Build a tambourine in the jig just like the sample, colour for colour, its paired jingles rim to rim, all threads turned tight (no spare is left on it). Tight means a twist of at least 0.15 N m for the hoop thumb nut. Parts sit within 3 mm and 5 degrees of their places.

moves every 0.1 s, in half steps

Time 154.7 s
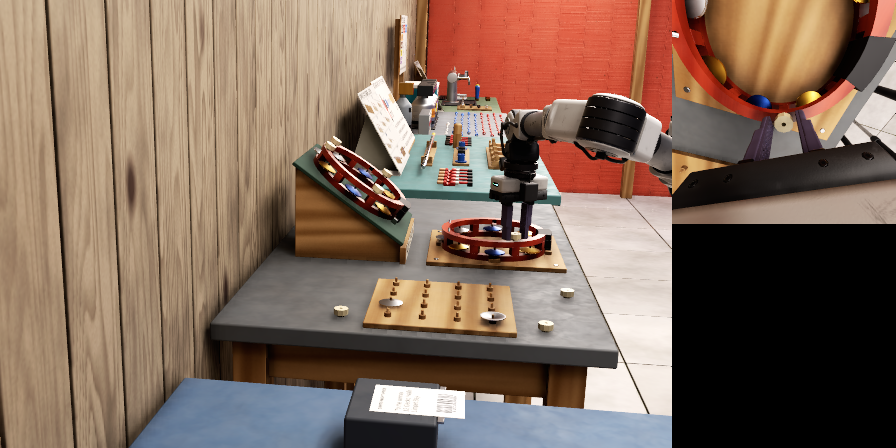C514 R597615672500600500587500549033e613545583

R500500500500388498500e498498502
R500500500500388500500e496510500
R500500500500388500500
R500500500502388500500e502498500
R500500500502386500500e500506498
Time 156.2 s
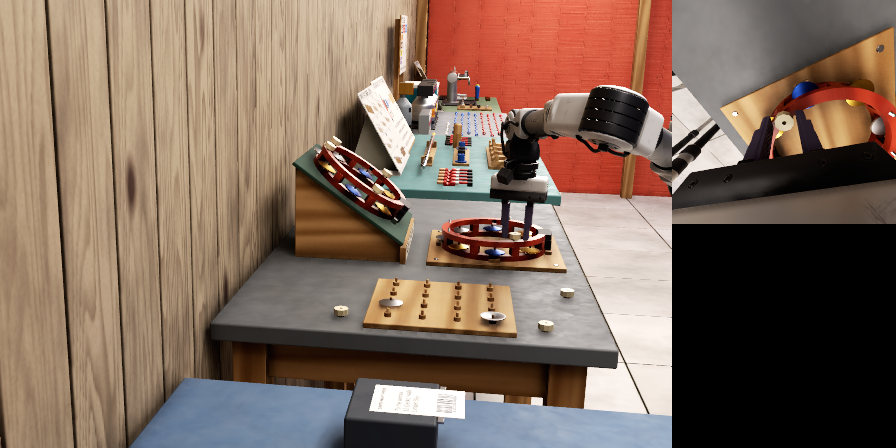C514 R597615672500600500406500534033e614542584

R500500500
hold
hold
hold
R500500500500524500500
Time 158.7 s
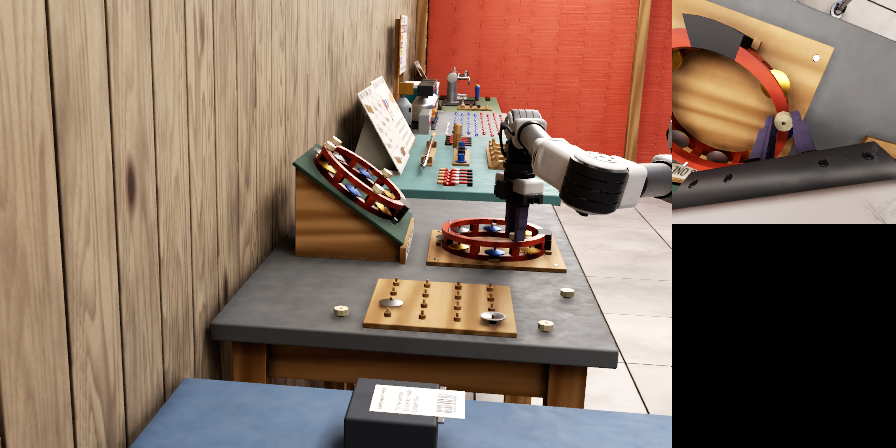C514 R597615671500600500537500407023e608568582

R502502500498614500500
R500502500498614500500e500494500
R500502500498612500500e502484498
R500502500498612502500
R500502500498614502500
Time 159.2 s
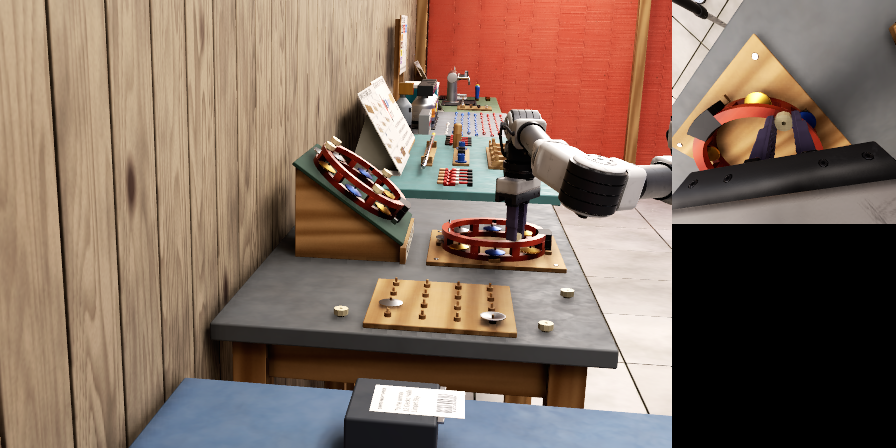C514 R597615672500600500430501429023e608569582

R500502500498588502500
R500502498498542502500
hold
R500502498500502500500
hold
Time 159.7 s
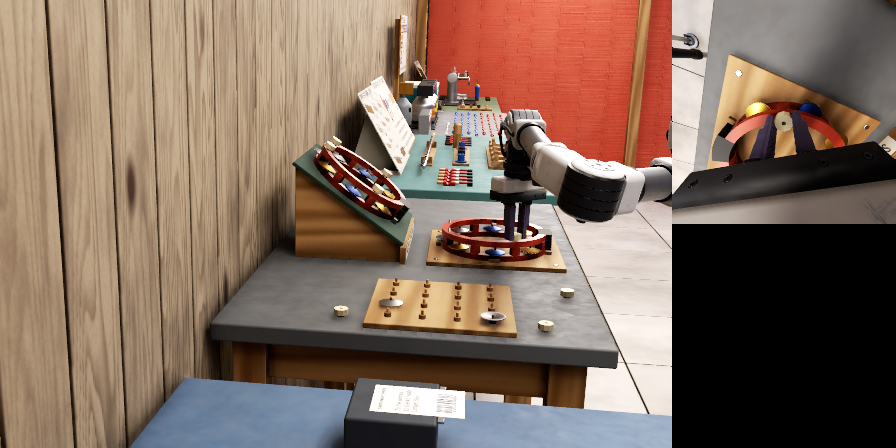C514 R597615672500600500412501453023e607571583

hold
hold
R500502500500498500510
hold
hold
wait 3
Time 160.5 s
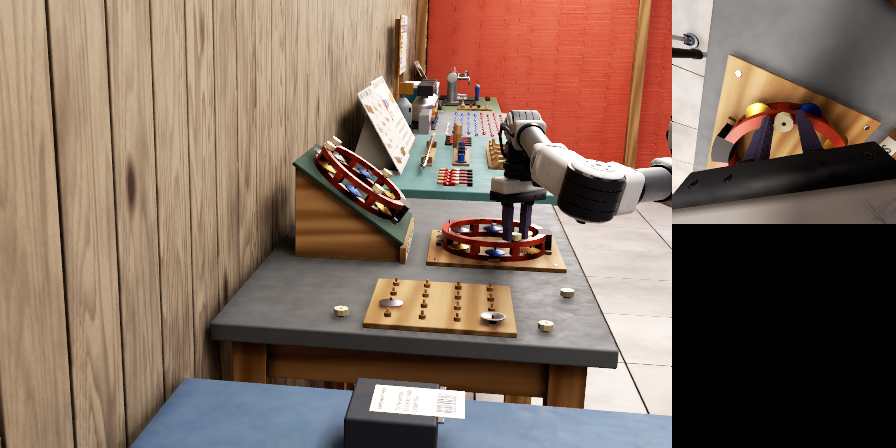C514 R597616672500600500412501453033e607571583

R500500500500474500500
R498500500500430500500
R500500500500400500500
R500500500500390500500
R500500500500388500500
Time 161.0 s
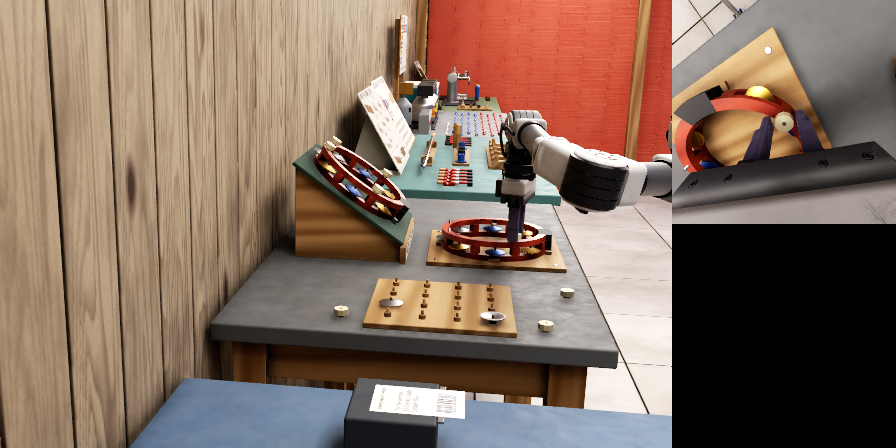C514 R597616672500600500468500405033e608567582

R500498500502386498500
R500498500502386498500
R500500500502388500500
R500500500500388500500
R500500500500388498500
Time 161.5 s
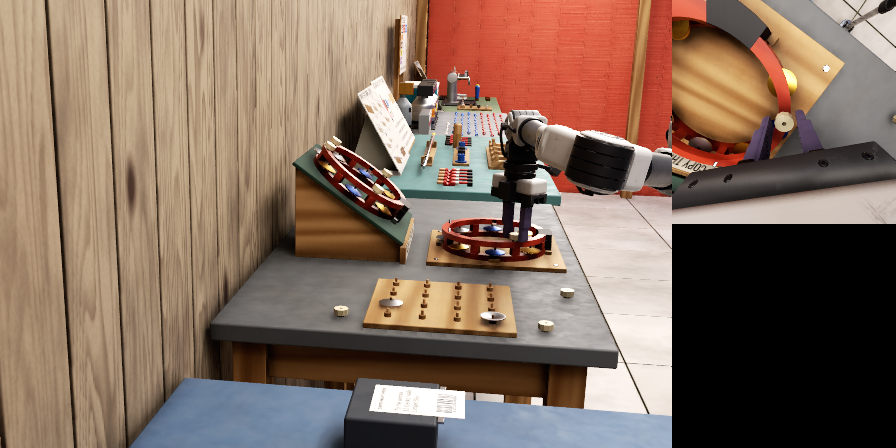C514 R597615671500600500566500425033e609559582

R500500500502388500500
R500500500502388500500
R500500500502388500500
R500500500500386498500
R500498500500388498500
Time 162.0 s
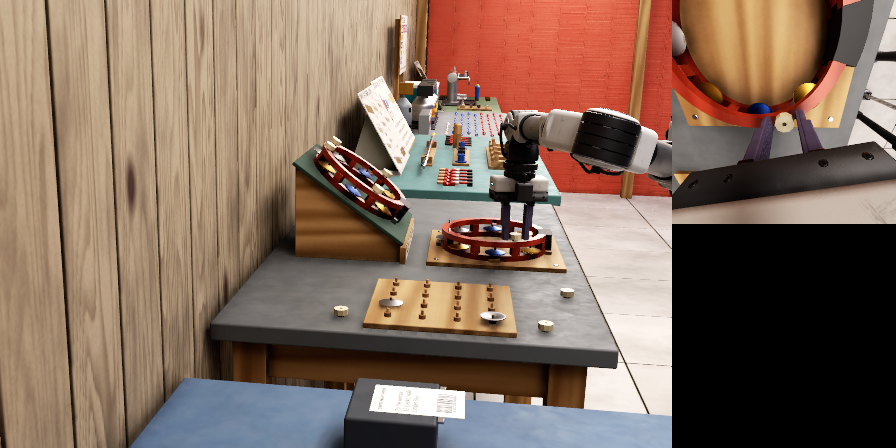C514 R597615672500600500598500520033e611550583

R500498500502388500500
R500500500502388500500e510468503
R500500500500388500500e500496500
R500500500500388500500e498506498
R500500500502386500500
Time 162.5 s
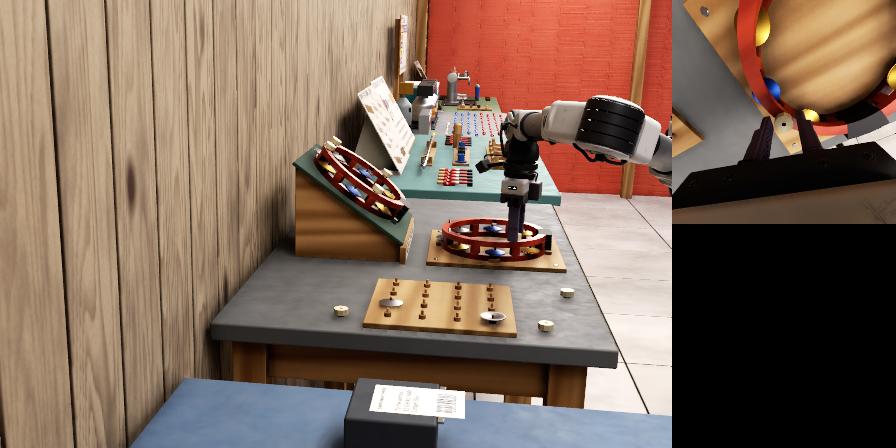C514 R597615671500600500532500595033e613546583

R500500500502386500500e500502500
R502500500500388498500e498504500
R500500500500388498500e496510498
R500498500500388500500e498506500
R500500502502388500500
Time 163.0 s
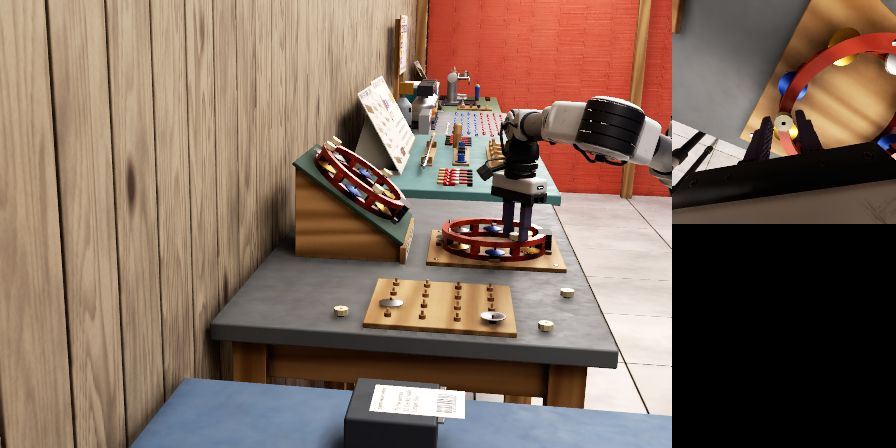C514 R597615672500600500434500575033e613546583

R500500500502388500500
R500500500500412500500
R500500500500456500500
hold
hold
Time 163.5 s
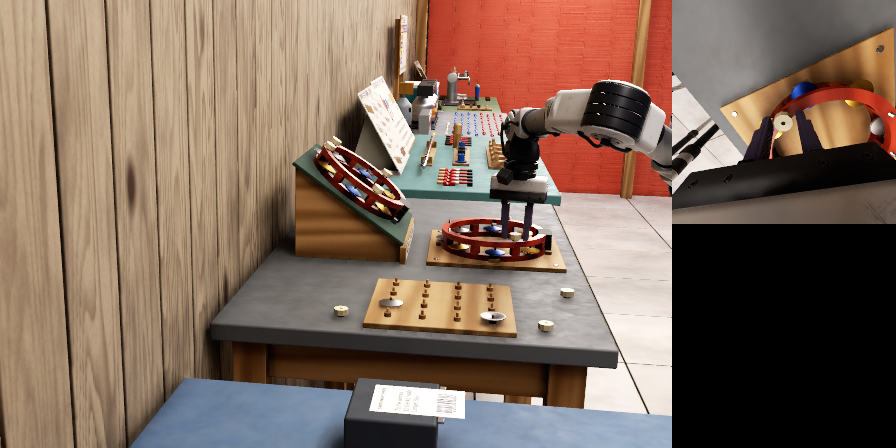C514 R597615672500600500406500533033e615540584

R500500500500502498468
hold
R500500500500500500500
hold
hold
hold
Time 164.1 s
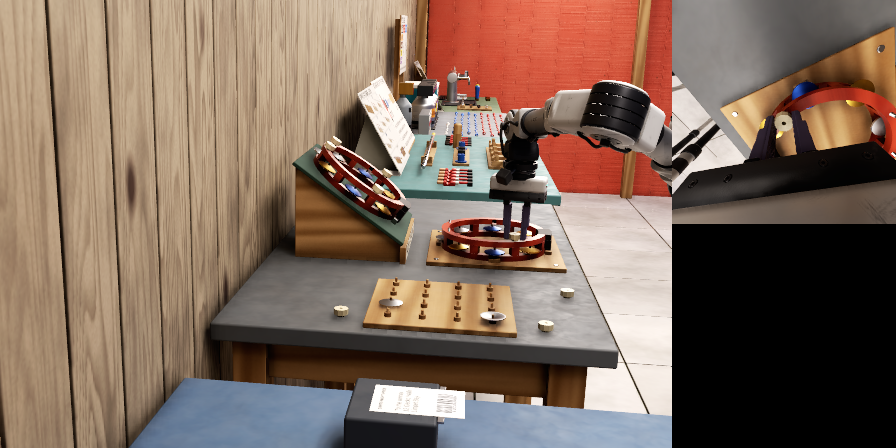C514 R597615671500600500406500534023e615540584

R500500500500524500500
R500500500500570500500e489530493
R500502500500602502500
R500502500500610502500
R500502500498612502500
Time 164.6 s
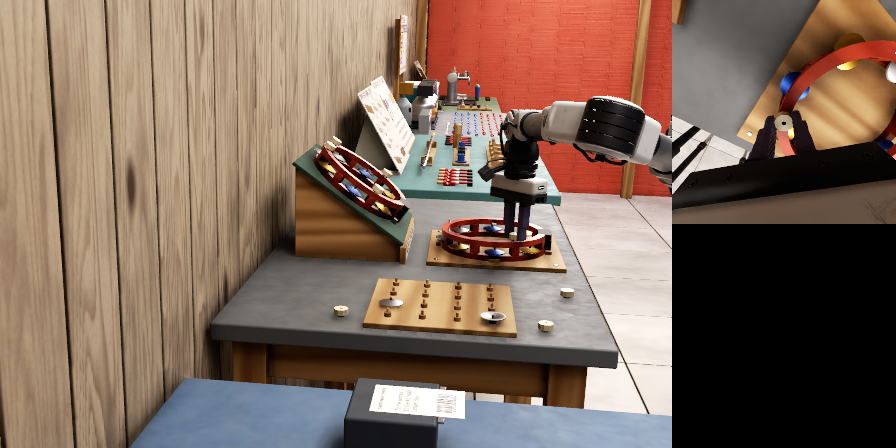C514 R597615671500600500437500577023e612547583

R500502500498612502500e488542497
R500502500500612500500
R500502500500614500500
R500502500500614500500
R500502500498612500500
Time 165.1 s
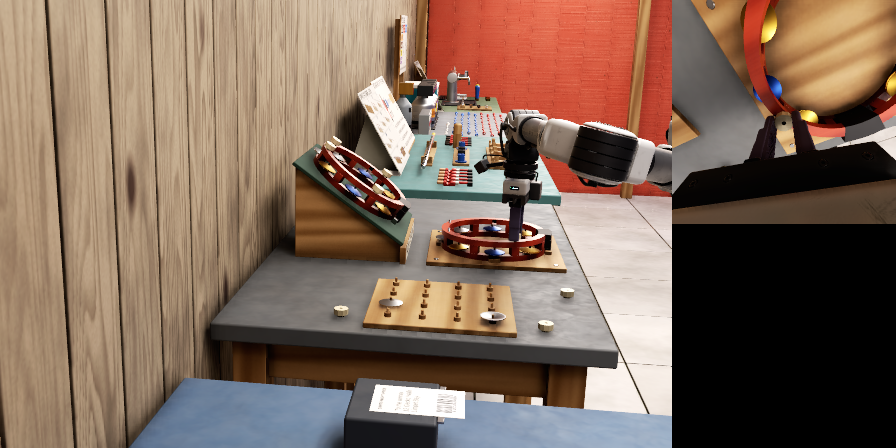C514 R597615671500600500545500589023e610556582

R500502500498612502500
R500502502500612502500
R500502502500612502500
R500502502500614502500e494532500
R500502500498614502500
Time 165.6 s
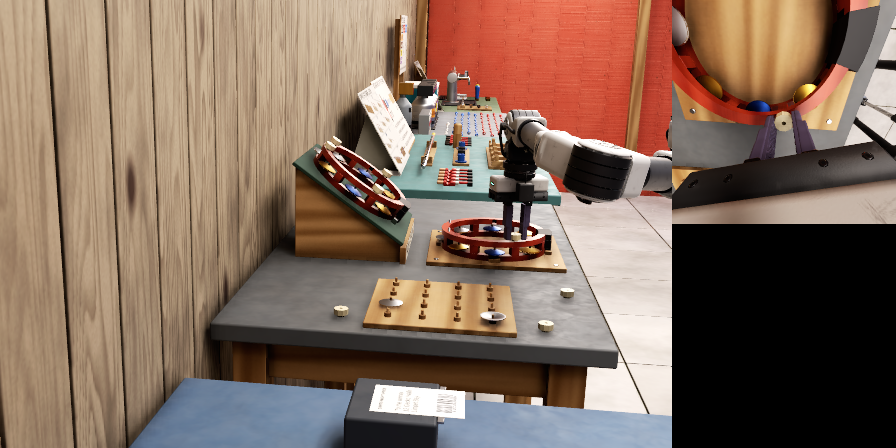C514 R597615671500600500600500506023e608564582

R500502500498612502500
R500502500500612502500
R500502500500612500500
R500502500500612500500
R500502500500614502500e502494500
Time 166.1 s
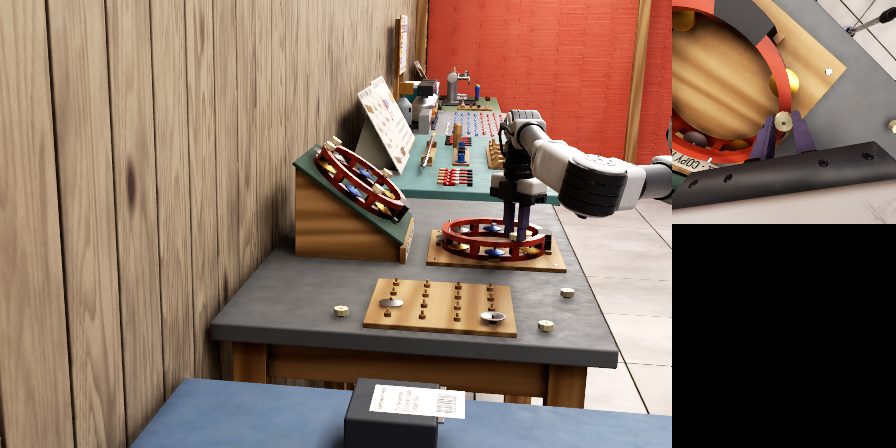C514 R597615671500600500564500423023e607570583

R502502500500614502500
R502502500500612502500
R500502500498612500500
R500502500498612500500e500486502
R500502500498612502500e504478496
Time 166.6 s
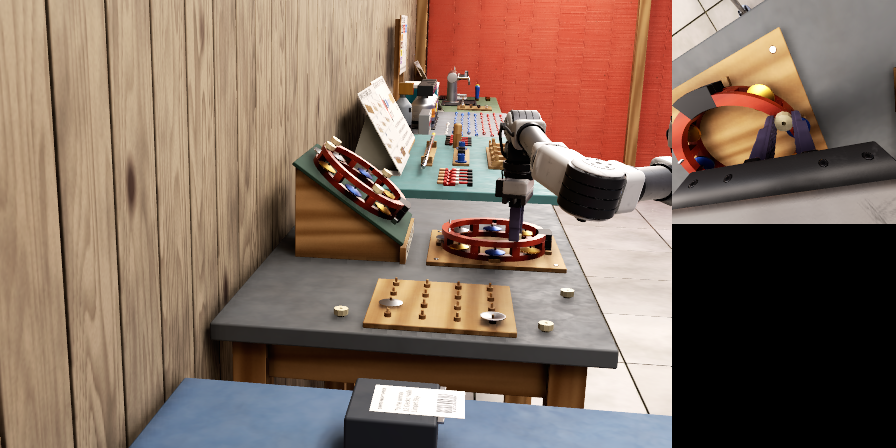C514 R597616672501600500455501411023e607569583

R500502500498614502500
R500502500498588502500
R500502500500544502500
hold
hold
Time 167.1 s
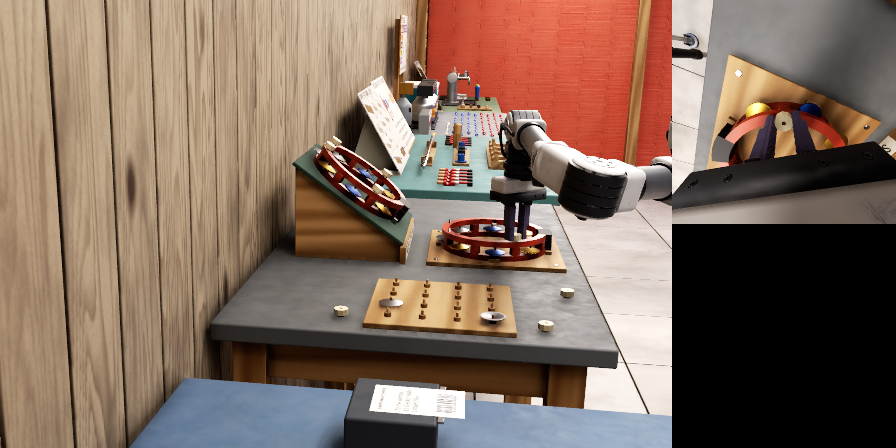C514 R597616672500600500412501453023e607570583

hold
R498502500500498500510
hold
hold
hold
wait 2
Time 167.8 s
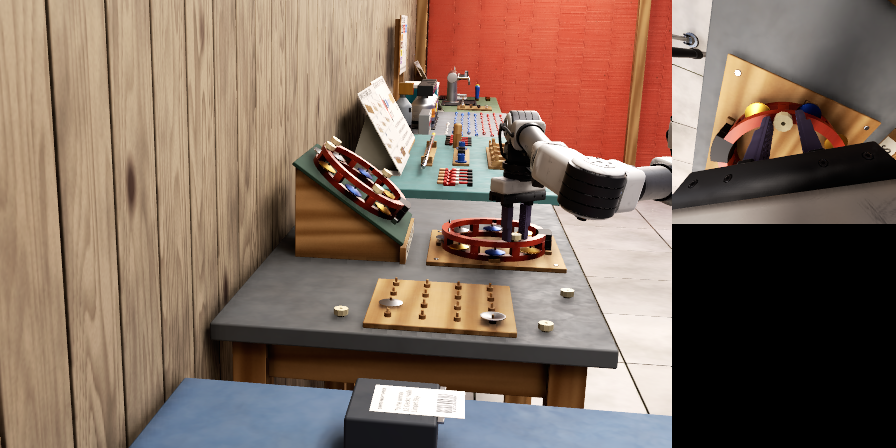C514 R597616672500600500412501452033e607570583

R502500500500476500500
R500500500500432500500
R500500500500398500500
R500500500500388500500
R500500500500388500500
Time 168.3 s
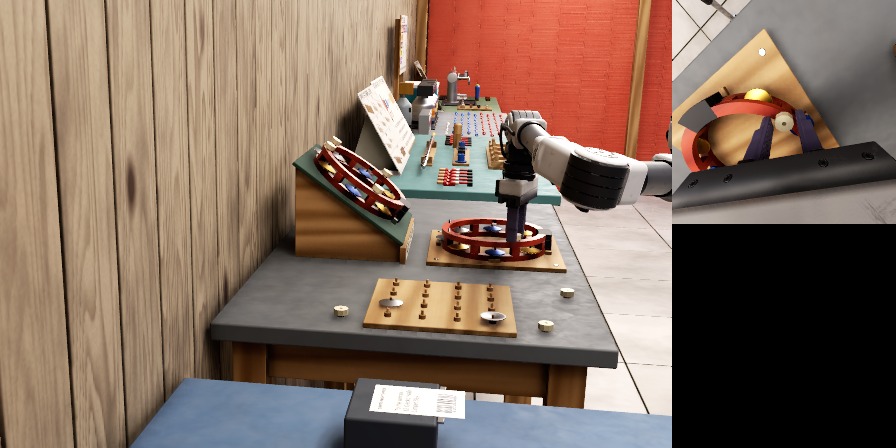C514 R597616672500600500458500409033e608566582

R500498500502388500500
R500498500502388498500
R500500500502388498500
R500500500500386500500
R500500500500386500500
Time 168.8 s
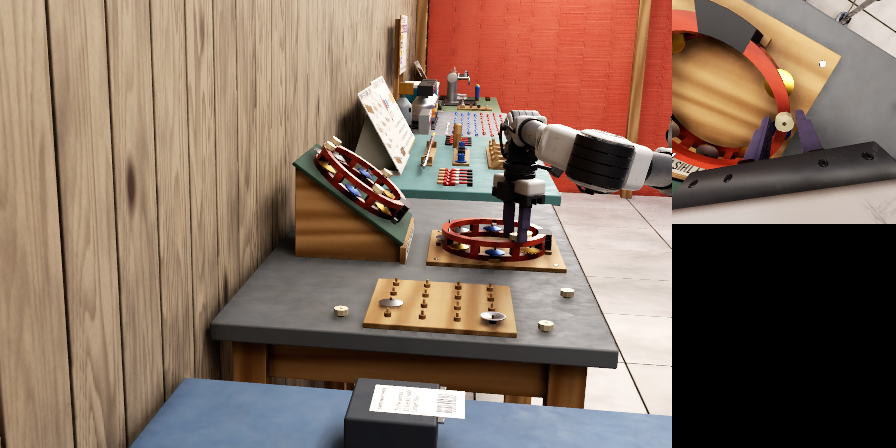C514 R597616672500600500558500419033e610558582

R500500500502388500500
R500500500502388500500
R500500500502388498500
R500498500502388498500
R500498500500388500500
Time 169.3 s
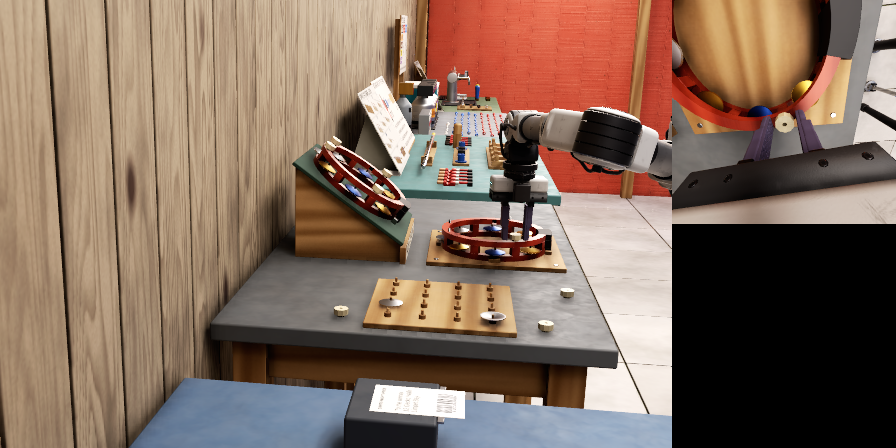C514 R597616672500600500600500509033e612549583

R500500500500388500500
R500500500502388500500e500500502
R500500500502388500500e498510496
R500500500502388500500e502494502
R500500500500386500500e498502500
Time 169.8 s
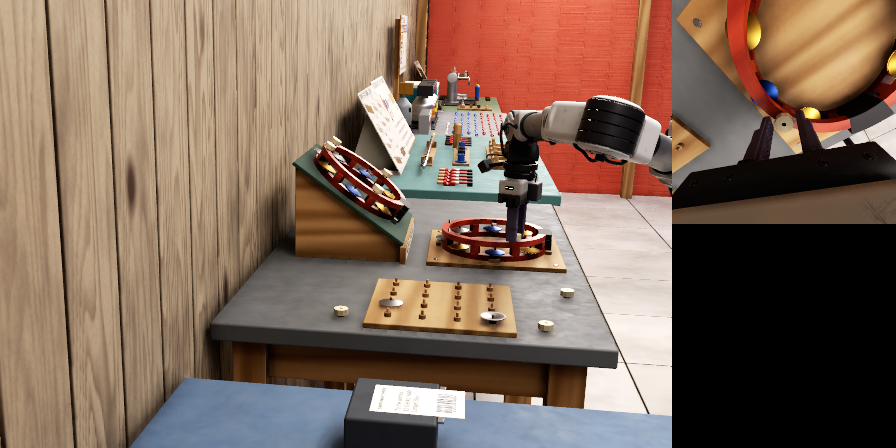C514 R597616671500600500551500586033e613545583

R500500500500386498500
R500500500502388498500e502498500
R500500500500388500500e498508498
R500500500500388500500
R500500500500388500500e500500498
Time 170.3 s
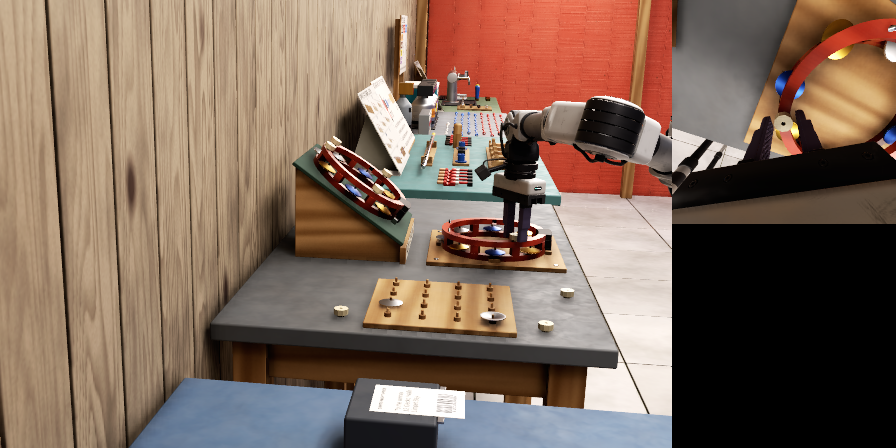C514 R597616672500600500442500582033e613545583

R500498500502386500500e500506498
R500500500502412500500
R500500500500458500500
hold
hold
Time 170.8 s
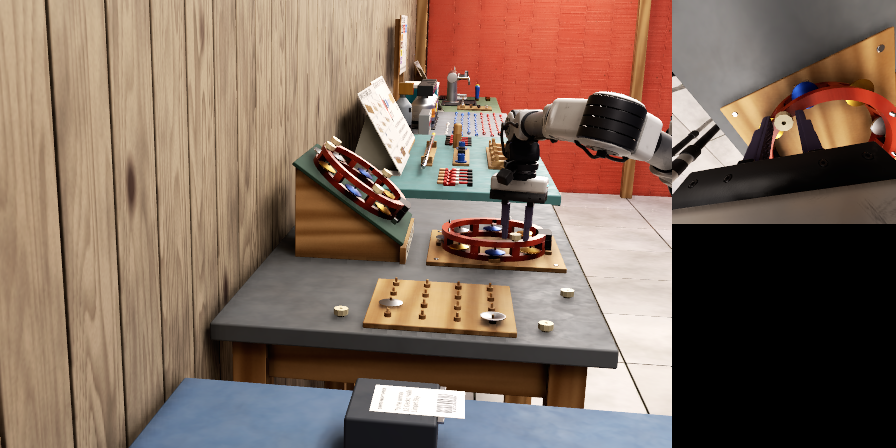C514 R597615671500600500406500534033e613544583

R500500500500500500468
hold
hold
hold
hold
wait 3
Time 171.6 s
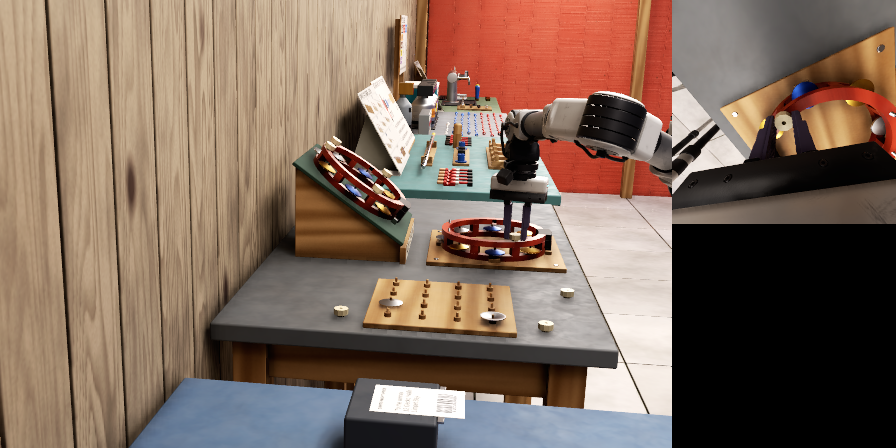C514 R597615672500600500406500534023e613544583

R500500500500524500500
R500502500500570500500
R500502500500602500500e490538495
R498502500498610500500
R498504500498612500500
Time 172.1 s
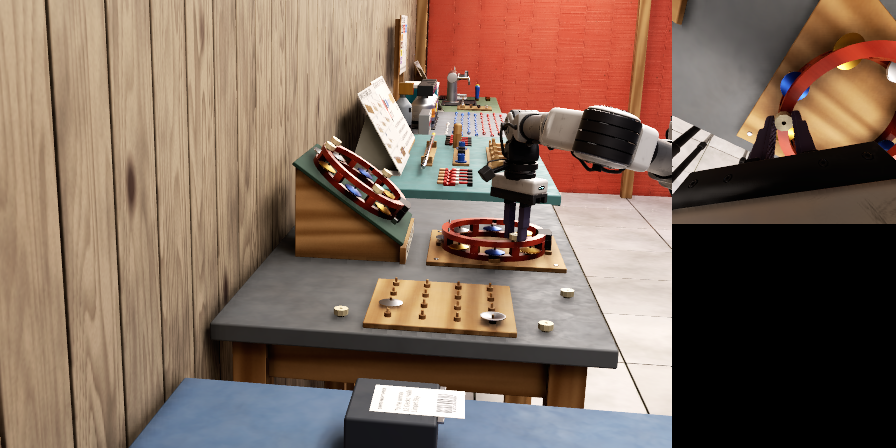C514 R597615671500600500445500583023e611550583

R500504500500614500500
R500504500500614502500e492542497
R500502500500612502500
R500502500500612500500
R500502500500612500500
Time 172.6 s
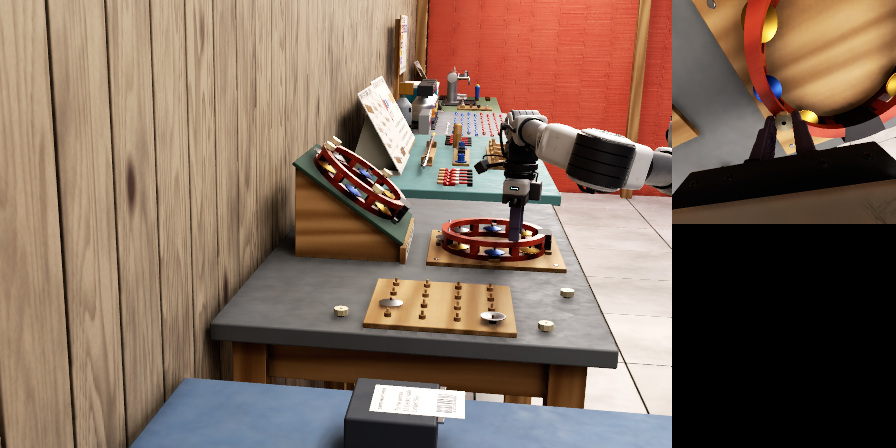C514 R597616671500600500545500589023e609559582

R500502502498612502500
R500502502498614502500
R500502500500614500500e494532502
R500502500500612500500
R500502500500612502500
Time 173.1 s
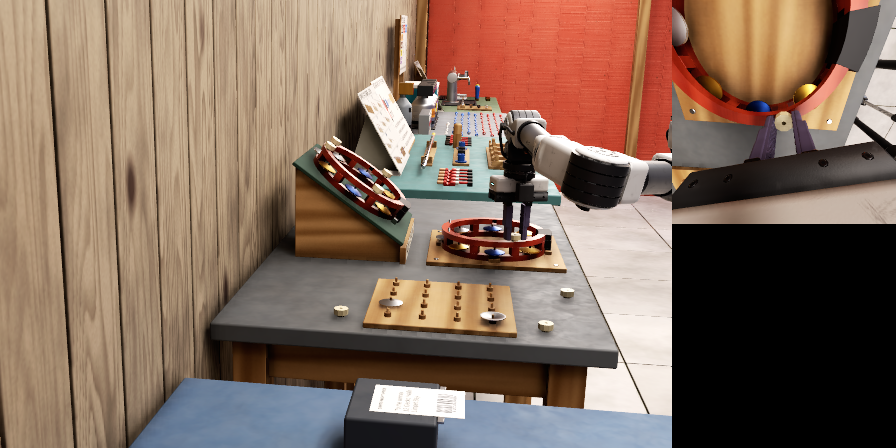C514 R597616671500600500600500506023e608566582

R500502500500614502500
R500502500498614502500
R502502502498612502500e498500500
R502502502500612502500e502490500
R500502500500612500500
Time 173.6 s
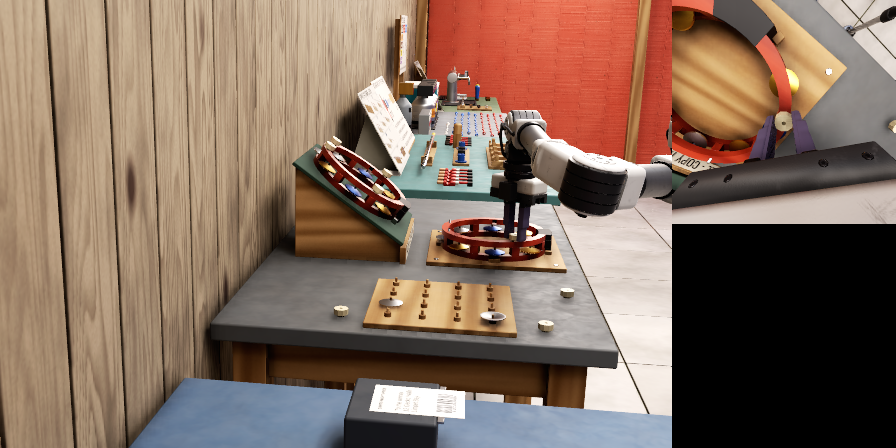C514 R597616672500600500555500416023e607568583

R500502500500612500500
R500502500498614500500
R500502500498614502500e502486498
R500502500498612502500
R500502500498612502500
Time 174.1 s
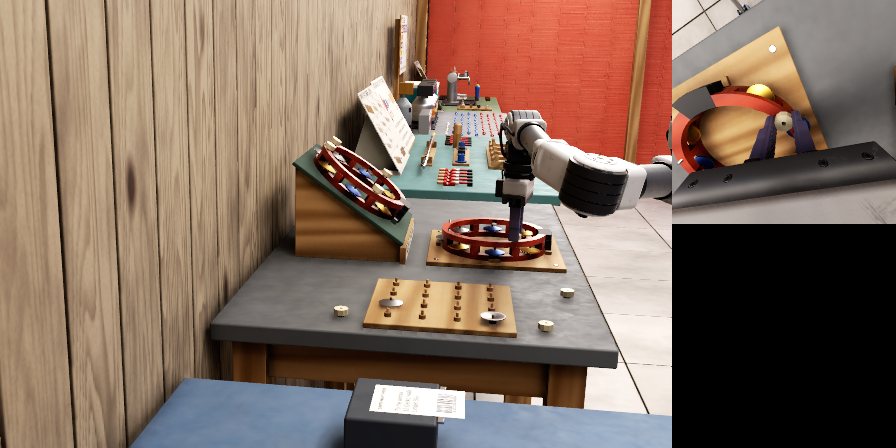C514 R597616672500600500455500411023e607569583

R500502500498614500500
R500502498498588502500
R500502498500542502500
hold
hold
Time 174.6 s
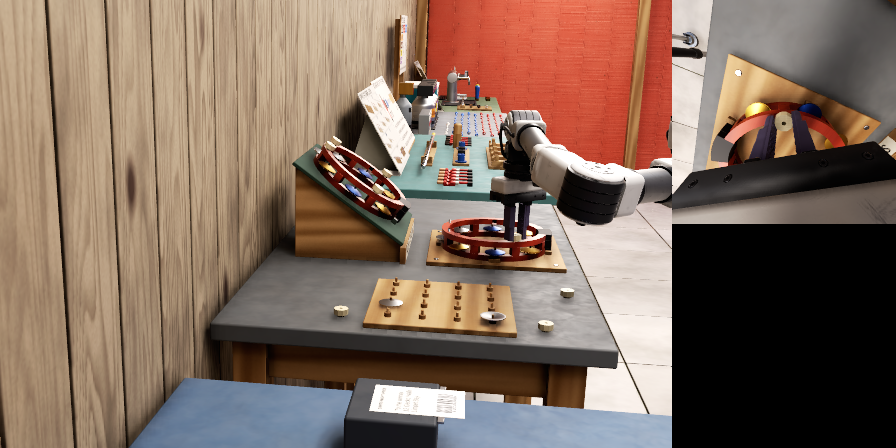C514 R597616672500600501412500453023e607572583

R500502500498500500510
hold
hold
hold
hold
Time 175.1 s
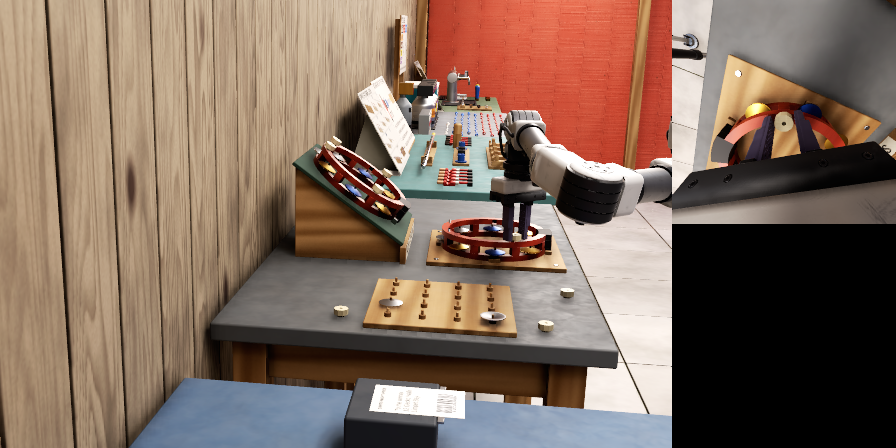C514 R597616672500600500412500453033e607572583

hold
R500500500500492500500
R500500500500454500500
R500500500502412500500
R500500500502392500500
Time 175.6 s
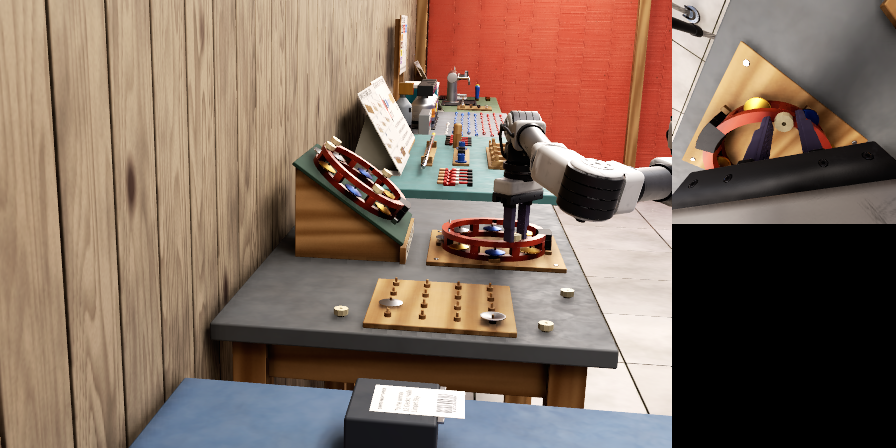C514 R597616672500600500432500427033e607570583

R500500500500388500500
R500500500500386498500
R500498500502386500500
R500498498502388500500
R500500500502388500500
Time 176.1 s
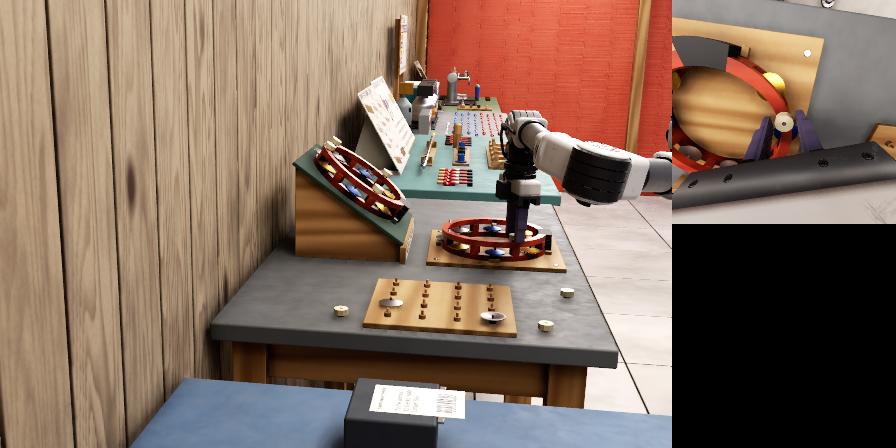C514 R597616671500600500530500405033e609563582

R500500500502388498500
R500500500500388498500
R500500500500388498500
R500500502502388500500
R500500500502386500500
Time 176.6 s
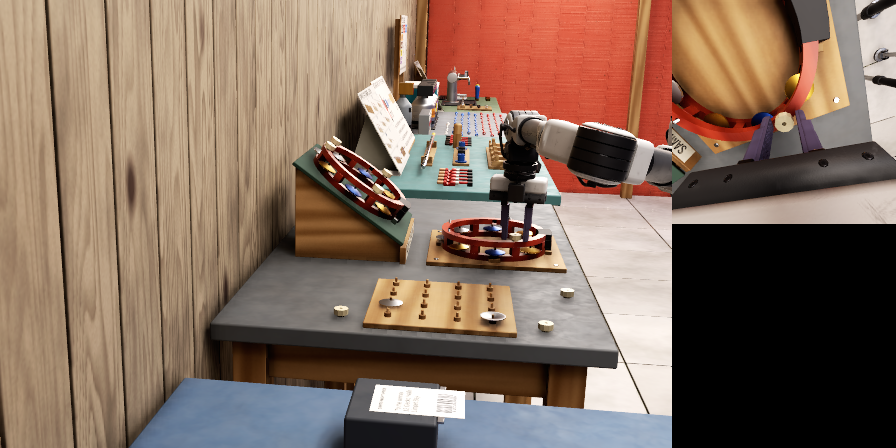C514 R597616671500600500595500468033e610555582

R500500500500386500500
R500498500500388500500
R500498500502388500500
R500500500502388500500
R500500500502388498500e506478504
